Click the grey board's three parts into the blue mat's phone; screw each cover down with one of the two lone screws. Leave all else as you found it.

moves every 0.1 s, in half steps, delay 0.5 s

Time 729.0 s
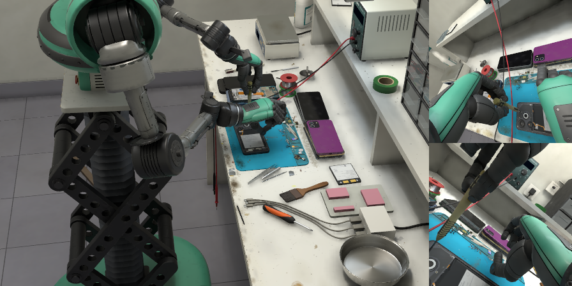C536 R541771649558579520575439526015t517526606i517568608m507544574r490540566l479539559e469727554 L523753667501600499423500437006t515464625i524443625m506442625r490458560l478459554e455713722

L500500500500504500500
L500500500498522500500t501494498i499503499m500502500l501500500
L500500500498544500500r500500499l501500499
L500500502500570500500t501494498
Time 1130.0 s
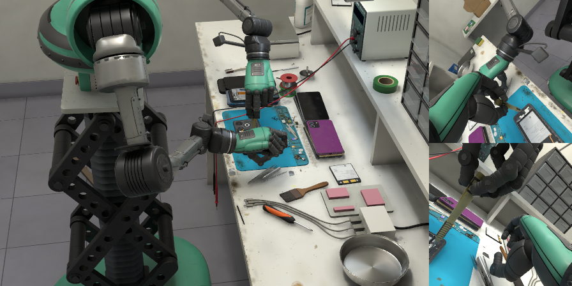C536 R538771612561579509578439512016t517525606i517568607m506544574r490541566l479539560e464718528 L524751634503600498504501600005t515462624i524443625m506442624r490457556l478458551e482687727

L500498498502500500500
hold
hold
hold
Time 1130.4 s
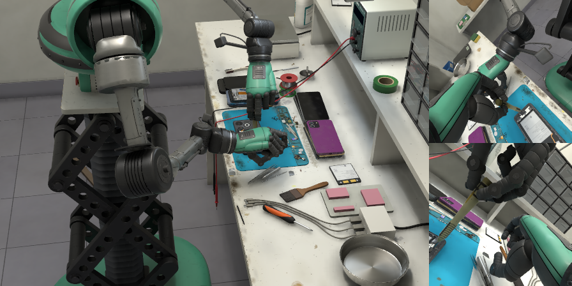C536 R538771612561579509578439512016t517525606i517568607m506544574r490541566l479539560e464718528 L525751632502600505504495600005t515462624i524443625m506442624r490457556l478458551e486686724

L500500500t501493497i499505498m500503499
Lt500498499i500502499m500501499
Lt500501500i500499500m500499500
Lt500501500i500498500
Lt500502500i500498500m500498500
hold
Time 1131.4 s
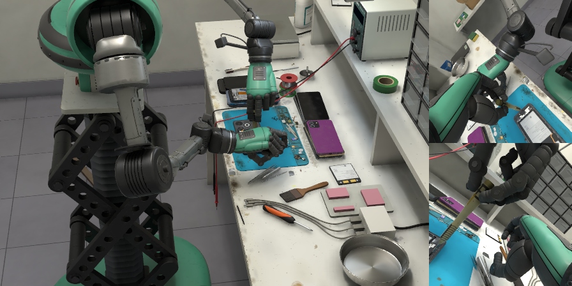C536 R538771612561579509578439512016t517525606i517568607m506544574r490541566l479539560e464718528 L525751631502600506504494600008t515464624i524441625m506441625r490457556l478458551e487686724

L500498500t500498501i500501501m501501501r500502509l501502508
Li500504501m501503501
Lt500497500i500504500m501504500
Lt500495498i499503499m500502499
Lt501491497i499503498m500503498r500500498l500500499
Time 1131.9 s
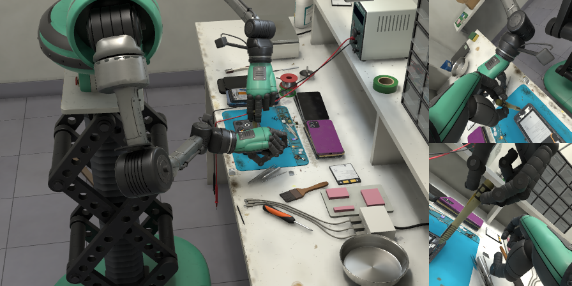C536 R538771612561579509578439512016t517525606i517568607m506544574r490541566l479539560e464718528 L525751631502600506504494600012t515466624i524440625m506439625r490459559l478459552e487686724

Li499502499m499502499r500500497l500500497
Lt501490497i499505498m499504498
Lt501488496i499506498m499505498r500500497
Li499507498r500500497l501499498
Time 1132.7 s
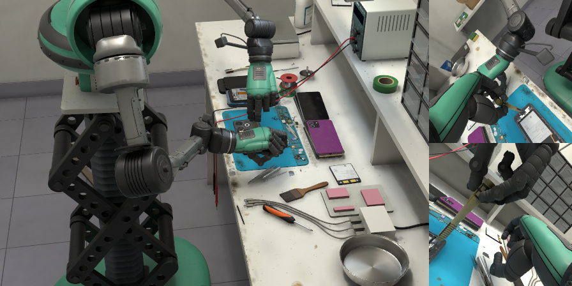C536 R538771612561579509578439512016t517525606i517568607m506544574r490541566l479539560e464718528 L525751631502600506504494600005t515462624i524442625m506442625r490460563l479461556e487686724

L498494500500496500500
L498494502498476498500r500499498l500499498
L496496504496452496500
L492498504494428494500e447540524
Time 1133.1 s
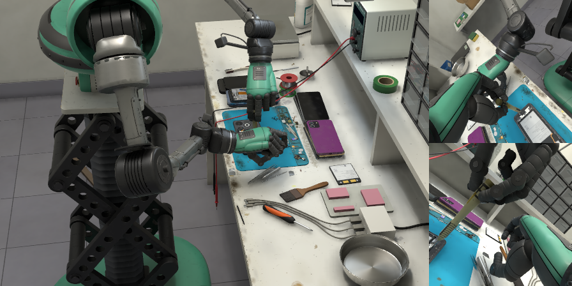C536 R538771612561579509578439512016t517525606i517568607m506544574r490541566l479539560e464718528 L525751631502600506504494600005t515462624i524443625m506442625r490460559l479460554e487686724

L492500504494410494500t501490497r499499499l500499499e435568513
L494500506494398494500e442568497
L496498504494394492500
L500496500494392492500i499505498r500499499
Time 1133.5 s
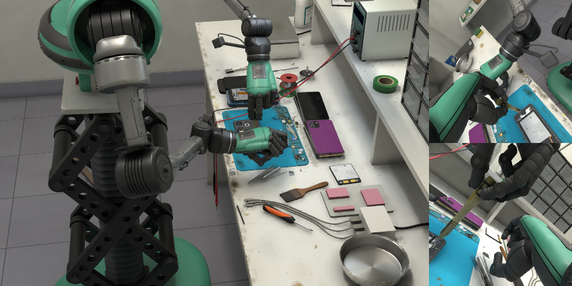C536 R538771612561579509578439512016t517525606i517568607m506544574r490541566l479539560e464718528 L525750632503600505487495599005t515462624i524443625m506442625r490459557l478459552e484685726

L500500500494392494500t501491497m500504498
L500502502496392496500e498568422
L498502502496396498500r500499500
L500502500498412498500m500504499
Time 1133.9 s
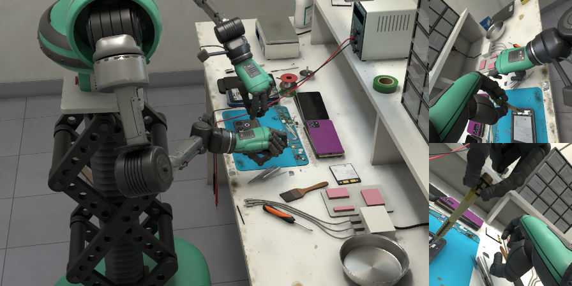C536 R538770612561579509578439512016t517525606i517568607m506544574r490541566l479539560e464718528 L523750633504600504425500566005t515462624i524443625m506442625r490458556l478458551e472699727

L500502500498432500500
L498502500500460502500t501490497
hold
L498500502502498500500
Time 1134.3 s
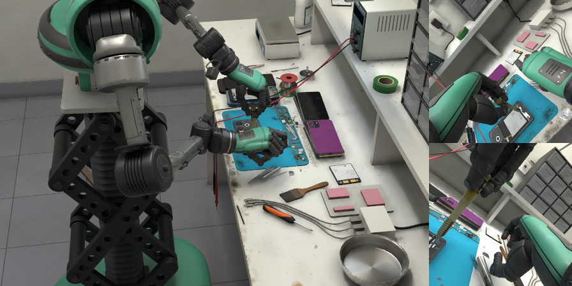C536 R538771612561579509578439512016t517525606i517568607m506544574r490541566l479539560e464718528 L524750633504600502400504494005t515462624i524443625m506442625r490457556l478458551e470713712

Lt501492497
L500500500m500504498
L502500504t501493498
L502500508
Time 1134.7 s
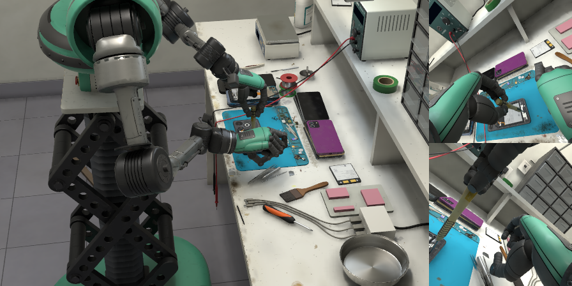C536 R538771612561579509578439511016t517525606i517568607m506544574r490541566l479539560e464718528 L524751633503600502408504462005t515462624i524443625m506442625r490457556l478458551e470719702

Lt501490497m500504498e504496508
L500500502
hold
hold
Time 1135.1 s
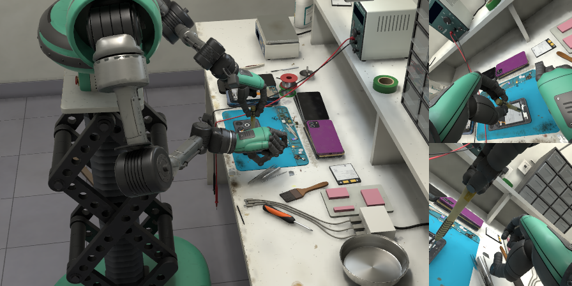C536 R538771612561579509578439512016t517525606i517568607m506544574r490541566l479539560e464718528 L524751634503600503408504462005t515462624i524443625m506442625r490457556l478458551e470718702

hold
hold
hold
hold
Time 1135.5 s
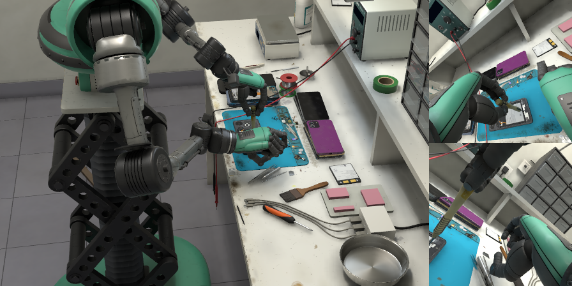C536 R538771612561579509578439512016t517525606i517568607m506544574r490541566l479539560e464718528 L524751634503600503408504462005t515462624i524443625m506442625r490457556l478458551e470718703

L500500502
hold
L498500500
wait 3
L500498500
L498498496
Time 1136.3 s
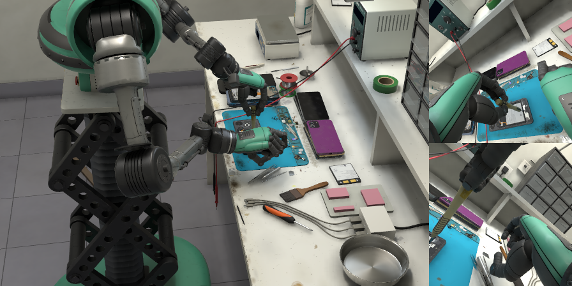C536 R538771612561579509578439512016t517525606i517568607m506544574r490541566l479539560e464718528 L524751635503600503408504462005t515462624i524443625m506442625r490457556l478458551e470718703

L498498494
L498500494
hold
hold
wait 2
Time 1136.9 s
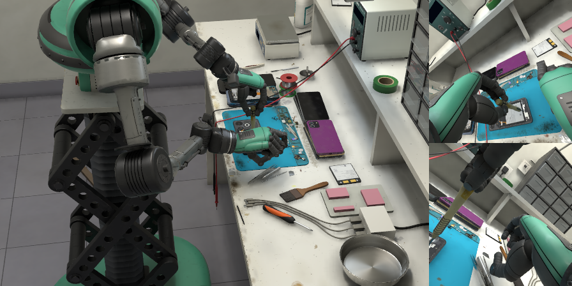C536 R538771612561579509578439512016t517525606i517568607m506544574r490541566l479539560e464718528 L523751634503600503408504462005t515462624i524443625m506442625r490457556l478458551e470718703

hold
hold
hold
L498498500
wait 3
L502502502
hold
hold
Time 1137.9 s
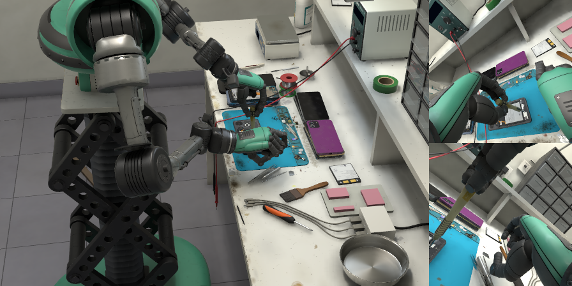C536 R538771612561579509578439512016t517525606i517568607m506544574r490541566l479539560e464718528 L523751633503600503407504462005t515462624i524443625m506442625r490457556l478458551e470718702

hold
hold
hold
hold
hold
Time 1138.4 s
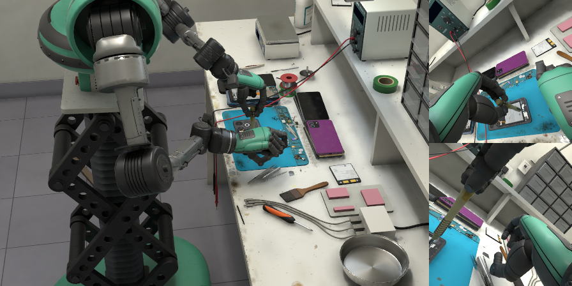C536 R538771612561579509578439512016t517525606i517568607m506544574r490541566l479539560e464718528 L523751634503600503408504462005t515462624i524443625m506442625r490457556l478458551e470718703

L500500498
hold
hold
L500498500
hold
hold
hold
L500500500
hold
L500502500
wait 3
L500498500
L500496500
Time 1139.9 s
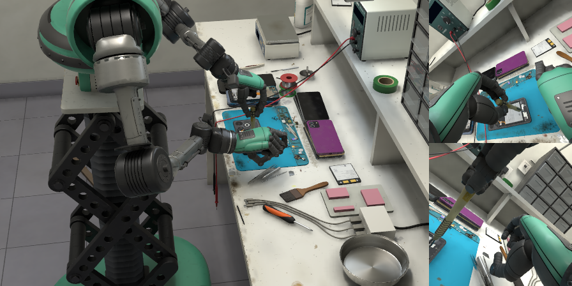C536 R538771612561579509578439512016t517525606i517568607m506544574r490541566l479539560e464718528 L523751633503600503408504462005t515462624i524443625m506442625r490457556l478458551e470718702

hold
L500498502
hold
hold
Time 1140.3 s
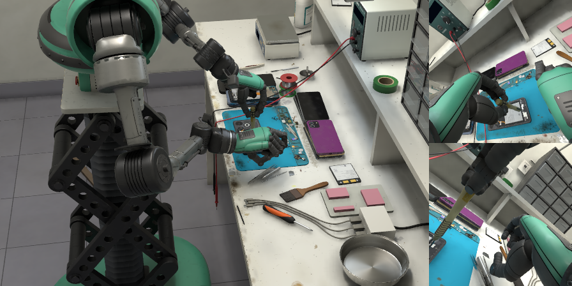C536 R538771612561579509578439512016t517525606i517568607m506544574r490541566l479539560e464718528 L523751633503600503408504462005t515462624i524443625m506442625r490457556l478458551e470718702

hold
hold
hold
hold
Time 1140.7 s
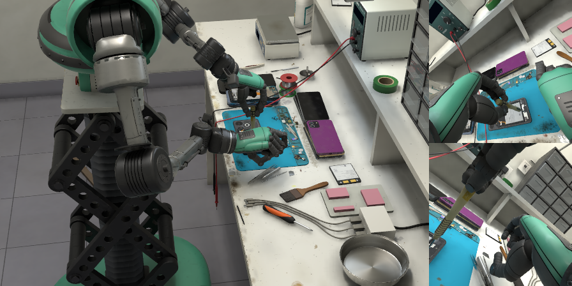C536 R538771612561579509578439512016t517525606i517568607m506544574r490541566l479539560e464718528 L523751634503600503408504462005t515462624i524443625m506442625r490457556l478458551e470718703

L500500500
L500502500
hold
L498502500
hold
hold
L500500500
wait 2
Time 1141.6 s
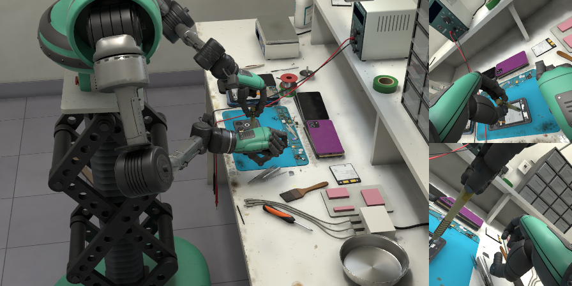C536 R538771612561579509578439512016t517525606i517568607m506544574r490541566l479539560e464718528 L523751634503600503408504462005t515462624i524443625m506442625r490457556l478458551e470718703

L500498500
L500496500
hold
L500498498
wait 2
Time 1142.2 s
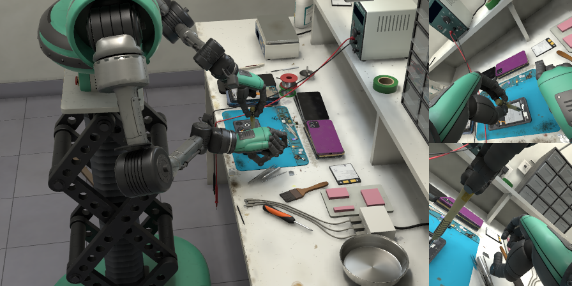C536 R538771612561579509578439512016t517525606i517568607m506544574r490541566l479539560e464718528 L523751634503600503408504462005t515462624i524443625m506442625r490457556l478458551e470718703

hold
hold
L502500502
hold
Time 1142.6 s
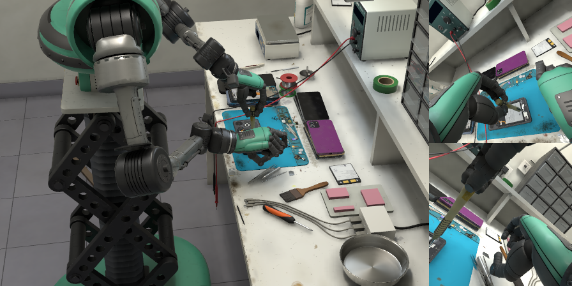C536 R538771612561579509578439512016t517525606i517568607m506544574r490541566l479539560e464718528 L523751633503600503407504462005t515462624i524443625m506442625r490457556l478458551e470718702

hold
hold
hold
L500500498
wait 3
L498498500
hold
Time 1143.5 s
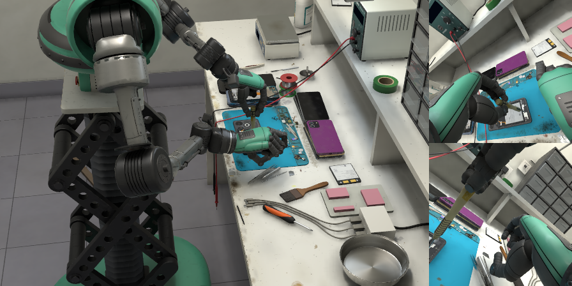C536 R538771612561579509578439512016t517525606i517568607m506544574r490541566l479539560e464718528 L523751634503600503408504462005t515462624i524443625m506442625r490457556l478458551e470718702

hold
hold
L500502502
hold
L500502500
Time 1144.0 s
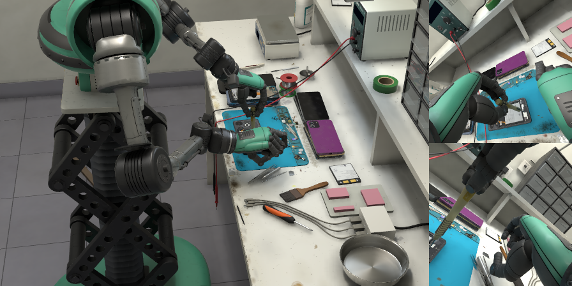C536 R538771612561579509578439512016t517525606i517568607m506544574r490541566l479539560e464718528 L523751633503600503408504462005t515462624i524443625m506442625r490457556l478458551e470718702

hold
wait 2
L500498500
hold
L500498500
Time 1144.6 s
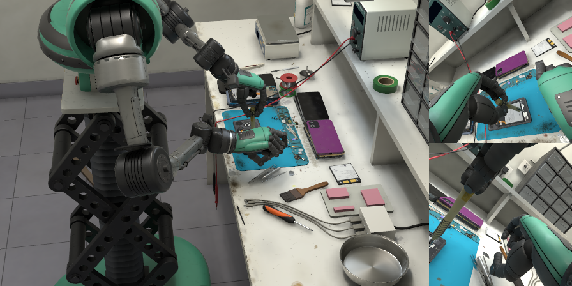C536 R538771612561579509578439512016t517525606i517568607m506544574r490541566l479539560e464718528 L523751634503600503408504462005t515462624i524443625m506442625r490457556l478458551e470718702

hold
hold
L500498500
hold
L500498498
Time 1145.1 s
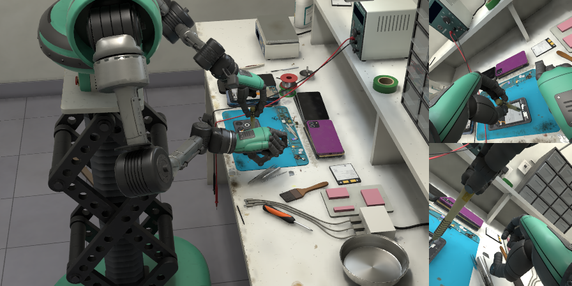C536 R538771612561579509578439512016t517525606i517568607m506544574r490541566l479539560e464718528 L523751634503600503408504462005t515462624i524443625m506442625r490457556l478458551e470718702

L500498498
L500498500
hold
hold
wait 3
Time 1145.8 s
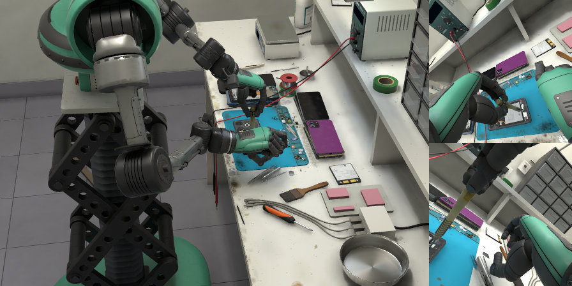C536 R538771612561579509578439512016t517525606i517568607m506544574r490541566l479539560e464718528 L523750633503600503408504462005t515462624i524443625m506442625r490457556l478458551e470718702

hold
L500500502
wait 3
L500500500
hold
L500502500
hold
hold
L500500500
hold
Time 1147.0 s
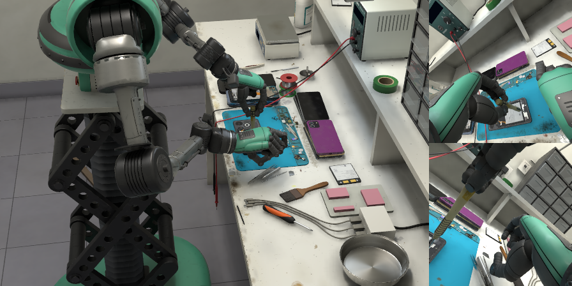C536 R538771612561579509578439512016t517525606i517568607m506544574r490541566l479539560e464718528 L523751634503600503408504462005t515462624i524443625m506442625r490457556l478458551e470718702

hold
hold
L500500500
hold
hold
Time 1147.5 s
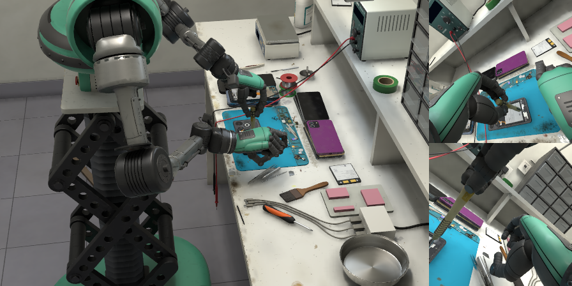C536 R538771612561579509578439512016t517525606i517568607m506544574r490541566l479539560e464718528 L523751634503600503408504462005t515462624i524443625m506442625r490457556l478458551e470718703

hold
L500498500
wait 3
L500500498
hold
